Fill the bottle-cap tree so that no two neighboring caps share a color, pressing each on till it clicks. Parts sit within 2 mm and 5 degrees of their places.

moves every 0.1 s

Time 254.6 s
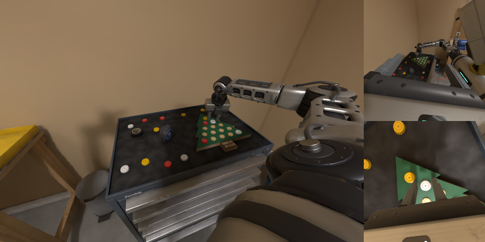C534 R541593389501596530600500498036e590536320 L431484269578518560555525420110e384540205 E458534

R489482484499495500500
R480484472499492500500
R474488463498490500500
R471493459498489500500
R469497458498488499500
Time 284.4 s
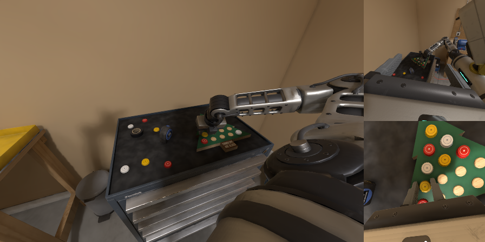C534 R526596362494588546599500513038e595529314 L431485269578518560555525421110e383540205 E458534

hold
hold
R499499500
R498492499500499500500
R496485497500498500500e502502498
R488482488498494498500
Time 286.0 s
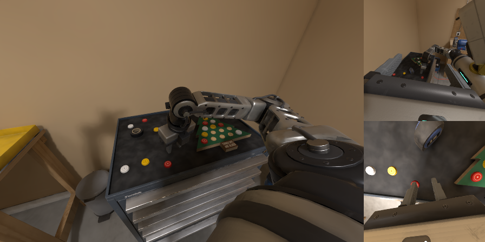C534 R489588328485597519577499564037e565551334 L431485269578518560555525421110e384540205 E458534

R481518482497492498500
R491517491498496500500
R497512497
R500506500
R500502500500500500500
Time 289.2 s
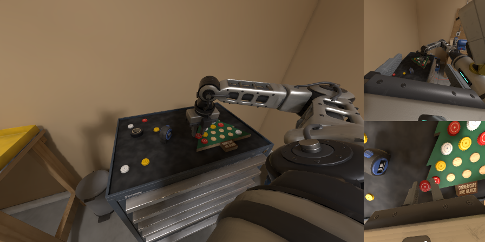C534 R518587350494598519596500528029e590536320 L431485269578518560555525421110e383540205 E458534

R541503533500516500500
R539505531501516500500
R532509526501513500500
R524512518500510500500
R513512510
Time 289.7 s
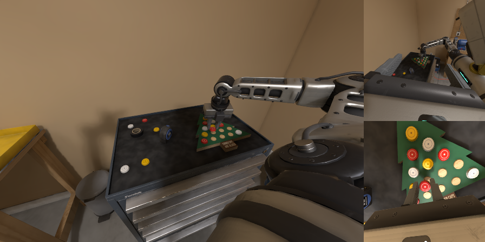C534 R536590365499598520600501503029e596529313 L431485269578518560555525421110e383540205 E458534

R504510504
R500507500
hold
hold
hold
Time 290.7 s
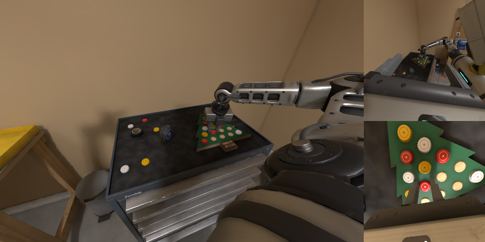C534 R537596366499598521600500502029e596529314 L431485269578518560555525421110e383540205 E458534

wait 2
R500507499
R500512499
R500515499
R500517499
R501509499498500499500
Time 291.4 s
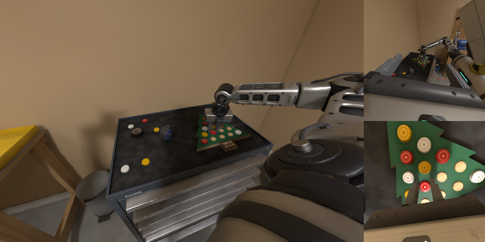C534 R537597367499598522600500502029e596529315 L431485269578518560555525421110e384540206 E458534

R500500499
R500498499
R500497499
hold
hold
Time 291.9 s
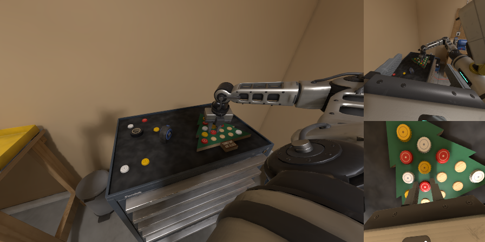C534 R537596366499598520600500502028e595529314 L431484269578518560555525421110e383540205 E458534

hold
R500498500501500500510
R500498500501500500508
hold
hold
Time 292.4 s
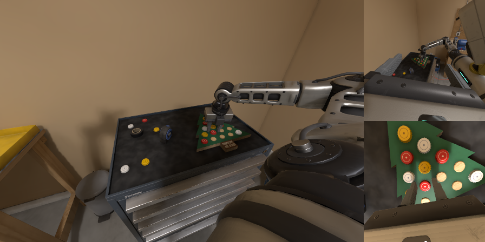C534 R537596366499598521600500502038e596529314 L431485269578518560555525421110e384540205 E458534

R500500500
R498493499
R494485497500498500500
R481482491500493500500
R468485484501488501500
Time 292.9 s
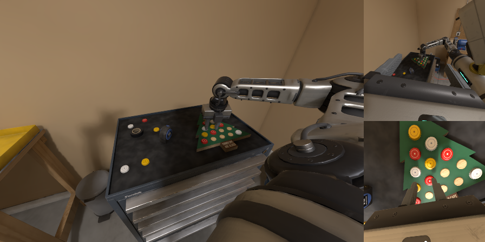C534 R531590363498598521600500509036e595530315 L431485269578518560555525421110e383540205 E458534

R459489479501484501500
R456493477501482501500
R454496477501482501500
R453498477501482501500e475521523
R453499476501482501500e471521522
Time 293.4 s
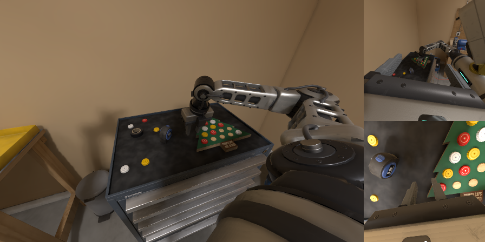C534 R507587351489597521592502540036e586540324 L431485269578518560555525420110e383540205 E458534

R453498476502482501500
R454500475501482501500
R454499476501482502500
R454500476501482502500
R454501476502482501500
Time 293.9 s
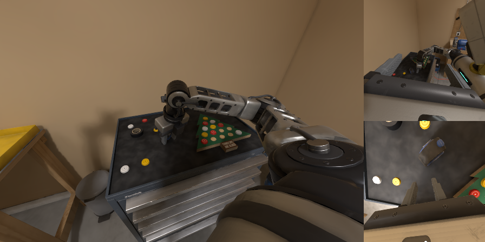C534 R483587338480596519573502568036e566551334 L431485269578518560555525421110e383540205 E458534

R454501476502482501500
R454501476501482501500
R454502475501482501500
R454503476501482502500
R454504475501482502500
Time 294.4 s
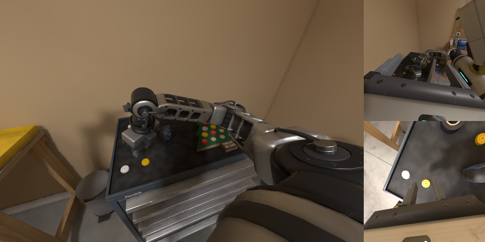C534 R458588325473595513546501589036e541558338 L431485269578518560555525421110e384540205 E458534

R456506476501482502500
R465512481501486501500
R475515487501490501500
R487514493
R496511497500498501500
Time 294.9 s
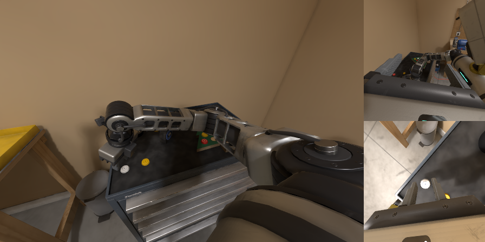C534 R444594317470595509528500596036e526561335 L431485269578518560555525421110e384540205 E458534

R500507500
R500503500500500500500
R500500500
hold
hold
hold
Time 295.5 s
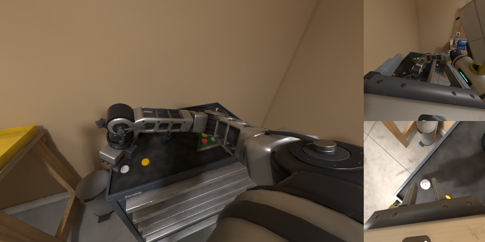C534 R444595317470595509528500596036e526562335 L431485269578518560555525421110e383540205 E458534

R500508500500500500511
R500515500
R501515500
R500509500
R500504500
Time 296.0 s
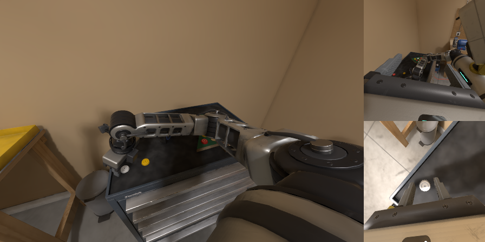C534 R444600317470595509528500596047e528564334 L431485269578518560555525421110e383540205 E458534

hold
hold
hold
R500500500500500500460
R500500500500500500460
R500500500500500500470
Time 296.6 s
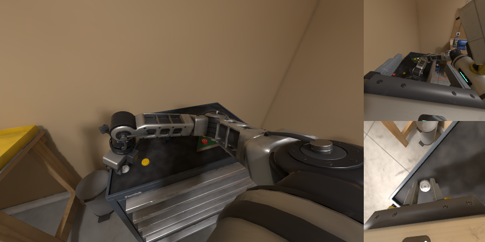C534 R444601317470595509528500596029e528564334 L431485269578518560555525421110e384540205 E458534

hold
R500495500
R501487500
R508479504500503500500
R519475510500508500500
R532478517500512500500
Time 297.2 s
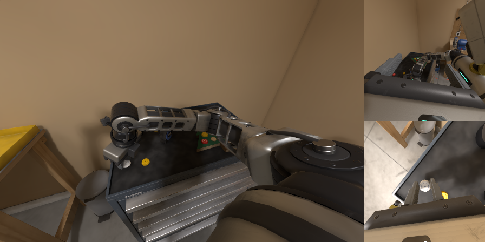C534 R448593319470595510533500594029e530561336 L431485269578518560555525421110e384540205 E458534

R541484522500515500500
R546491524500517500500
R547494524500518499500
R547496524500518499500
R547497524500518500500
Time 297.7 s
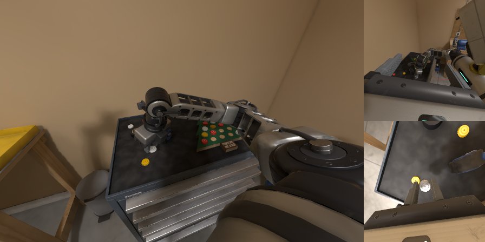C534 R472587331475595519560500580029e553556337 L431485269578518560555525420110e384540205 E458534

R547499524500518500500
R547499525500519500500
R547499524500518499500
R548499524500518499500
R548499524500518500500
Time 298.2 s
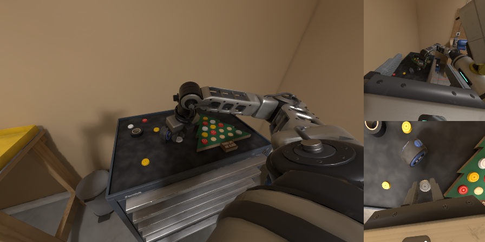C534 R497587344483595527583500555029e578546329 L431485269578518560555525420110e384540205 E458534

R548500524500518500500
R548501524500518500500
R547501524500518500500
R547501524500518500500
R548501523500518500500e517479477
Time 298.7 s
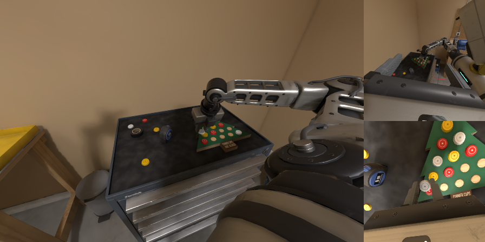C534 R522587357492595531597501524029e595530315 L431485269578518560555525421110e383540205 E458534

R548502524500518499500e514485480
R548504524500518500500
R543507521500516500500
R534509516500513500500
R522511510500509499500
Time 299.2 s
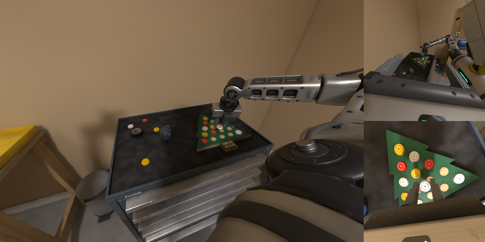C534 R546590369501595531600501494029e600523307 L431485269578518560555525421110e383540205 E458534

R510511505
R503508502
R500504500
hold
hold
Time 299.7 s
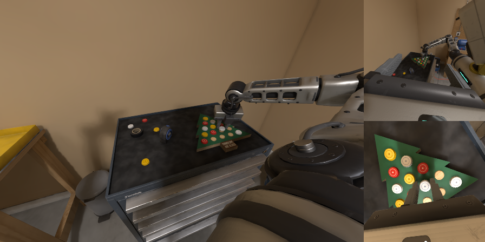C534 R548593370503595532600500491029e600523307 L431485269578518560555525421110e384540205 E458534

hold
R500503499
R499506499
R499508499
R499507500
R500504500
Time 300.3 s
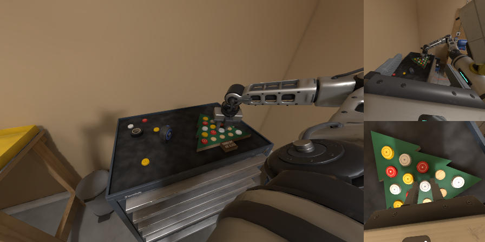C534 R548596370503595532600500491029e599523308 L431485269578518560555525421110e384540205 E458534

hold
hold
R500507500
R500512500
R500516500
R500517500
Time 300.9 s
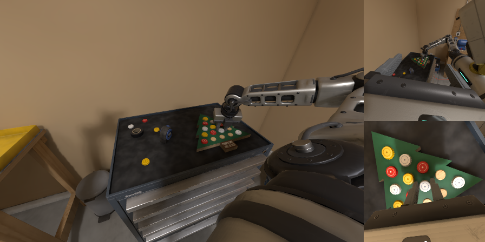C534 R548596371503594533600500491029e599523309 L431485269578518560555525421110e384540206 E458534

R500508500
R500500499
R500498499
hold
hold
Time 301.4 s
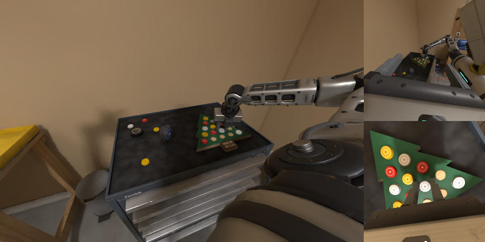C534 R548596369503595532600500491029e599523307 L431484269578518560555525421110e383540205 E458534

hold
R500498501500500500510
R500498500500500500508
hold
hold
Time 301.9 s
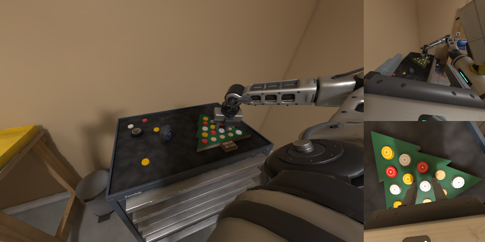C534 R548596370503595532600500491037e599523308 L431485269578518560555525421110e384540205 E458534

R500499500
R500491500
R498481501
R491471501500498500500
R482466502500494500500
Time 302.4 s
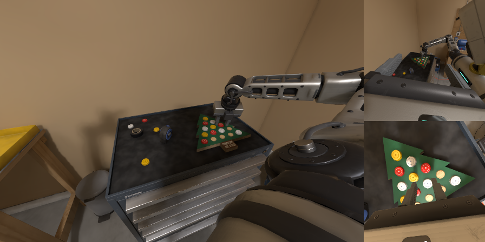C534 R546586370502595532600500493037e600523307 L431485269578518560555525421110e383540205 E458534

R467471503499490500500
R454480504498486500500
R447488505498484499500
R446493506499484499500
R445496506499484500500
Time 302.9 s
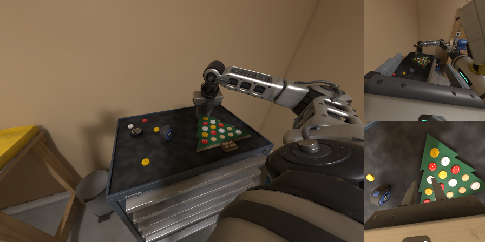C534 R520578372495596529598499520037e588537322 L431485269578518560555525421110e383540205 E458534

R445497505499483500500e458526530
R445499505499483500500e456519526
R445500505499483499500e452518523
R445503504499484499500
R445504504499484500500
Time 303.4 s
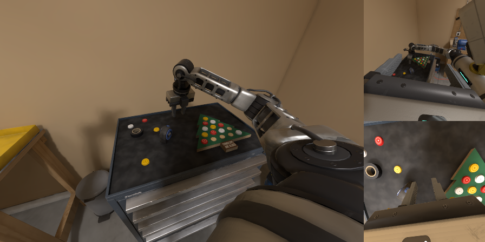C534 R491578374488597523587499549037e563549335 L431485269578518560555525421110e384540205 E458534

R446506504499483500500
R447509504499484500500
R450517504499485500500
R456524504499487500500
R472529503500491500500
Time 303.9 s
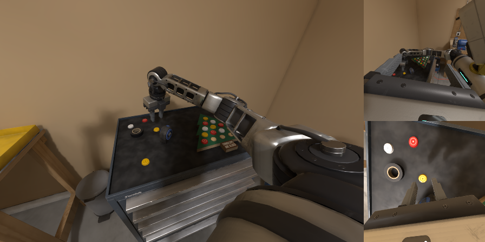C534 R465586376483597517571500571037e539552339 L431485269578518560555525421110e384540205 E458534

R488530501
R498524500500499501500
R500515500
R500507501
hold
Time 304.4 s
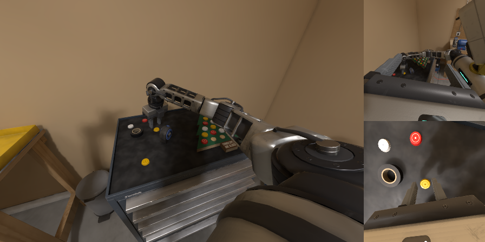C534 R464595377482597517569500572037e537556338 L431485269578518560555525421110e384540205 E458534

hold
hold
R500508500500500500511
R499515500
R499514500
R500509500
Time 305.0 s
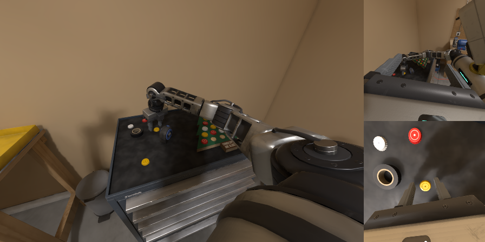C534 R463600377482597517569500572048e537558337 L431485269578518560555525421110e384540205 E458534

hold
hold
hold
R500500500500500500460
R500500500500500500460
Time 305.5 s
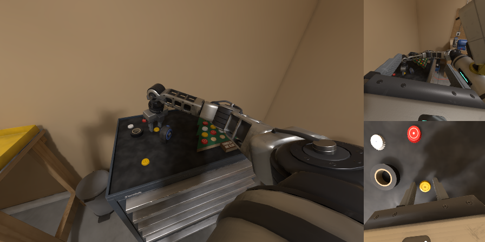C534 R463601376482597517569500572030e538558337 L431485269578518560555525421110e384540205 E458534

R500500500500500500460
R500500500500500500490
R500495500500500500490
R500486500500500500490
R506475500500502500500
R516467500500505500500
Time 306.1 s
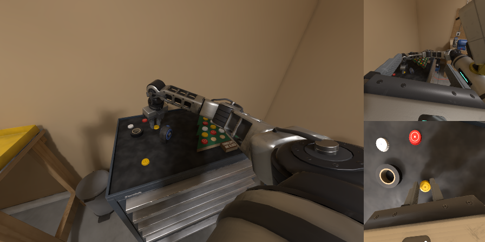C534 R464595377483597517570500571029e538556338 L431485269578518560555525421110e384540205 E458534

R530467500500509500500
R545475499500513500500
R554485498500516500500
R557491498499517500500
R557494499499517500500
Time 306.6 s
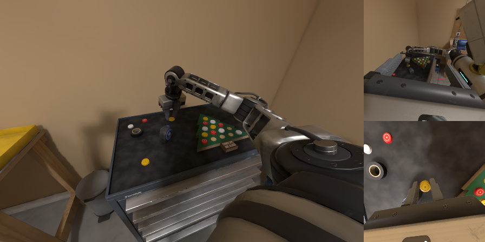C534 R488583376487597521585500552029e558551337 L431485269578518560555525420110e383540205 E458534

R558496499499517499500
R558498498500517499500
R558499498500517500500
R558500498500517500500
R558501498499518500500
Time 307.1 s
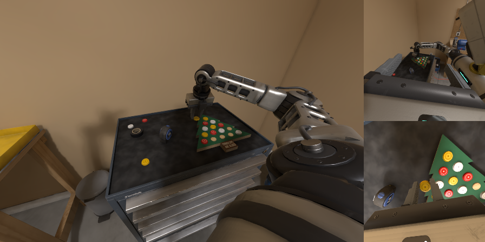C534 R519582375494597524597500523029e583542326 L431485269578518560555525420110e383540205 E458534

R558502498499518500500
R558503498500517500500
R558505497500517499500
R557508497500517499500
R549513498500514500500
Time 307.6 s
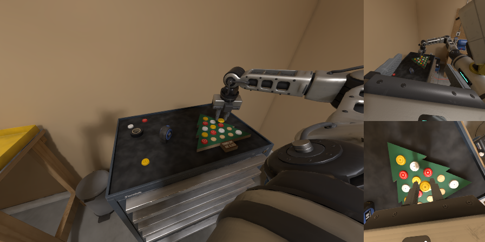C534 R549584374502597524600500491029e598524309 L431485269578518560555525420110e383540205 E458534

R535520499500510500500
R519521500500506500500e503499495
R507517500
R501510500
hold
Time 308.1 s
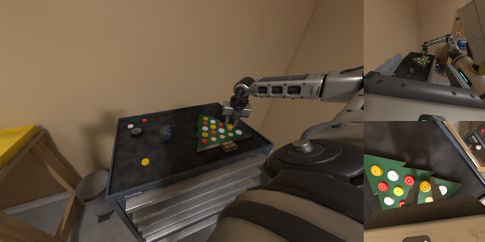C534 R560593374504597524598500481029e600521306 L431485269578518560555525421110e383540205 E458534

R500501500
hold
hold
R500503499
R500506499
R500508500
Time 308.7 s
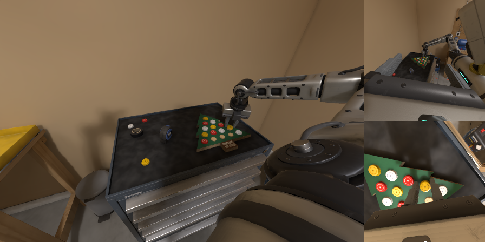C534 R560594374504597524598500481029e600521306 L431485269578518560555525421110e384540205 E458534

R499507500
R500504500
hold
hold
R500508500
R500512500
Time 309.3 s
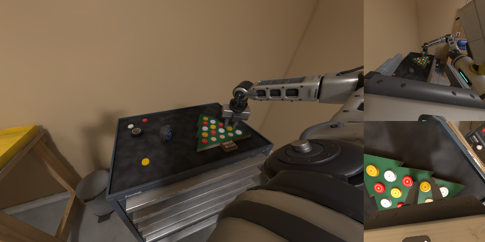C534 R560596374504597525598501481029e600521307 L431485269578518560555525421110e384540205 E458534

R500516500
R500518500
R500509500
R500500500
R500498500
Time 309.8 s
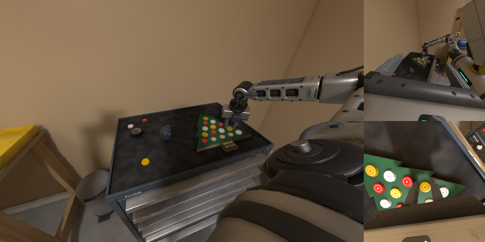C534 R559596374504597524598500481029e600521306 L431485269578518560555525421110e383540205 E458534

hold
hold
R500498500
R500498500500500500510
R500498500500500500508
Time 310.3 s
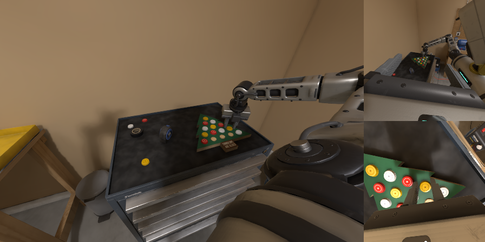C534 R560596374505597524598500481038e600521306 L431484269578518560555525421110e383540205 E458534

hold
hold
R500499500
R498492500
R493485500500499500500
R478484501501495500500
